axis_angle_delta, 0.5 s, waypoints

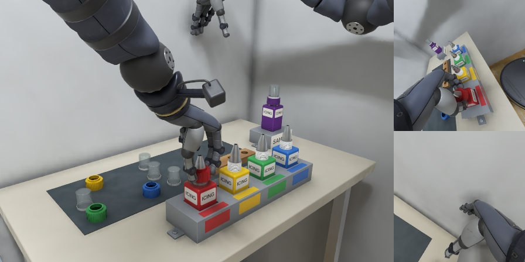R 680 -190 314, 0 0 -100, 100 0 0, 96, tips 15 -12 123, 21 106 124, 4 106 125, -13 107 122, -28 104 102. L 398 122 105, 0 0 -100, -12 99 0, 29, tips 15 -24 124, 24 -68 125, 7 -69 125, -10 -43 56, -22 -42 51. Camera 21 504 374, 67 -66 -34, -70 -72 0

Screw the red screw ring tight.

right position: 0.0 0.0 0.0
left position: 0.0 0.1 -0.1; rotation: 0.00 0.00 -1.00 34.0; gripper: 1.4; thumb: -0.1 -1.8 -0.5; index: -0.1 0.7 -0.2; middle: 0.0 1.0 -0.4; ring: 0.0 0.0 0.0; little: 0.1 0.1 0.1
